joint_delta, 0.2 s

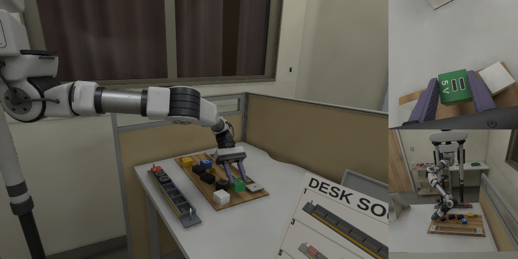R joints 30 88 -116 73 69 -106 -32, 794 -127 78, -17 -73 -66, -97 23 0, 41. Torso joints 675. Base. Camera 326 -648 480, 46 84 -29, 87 -49 -1

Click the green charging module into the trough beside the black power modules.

R478517480470576483547490 T506
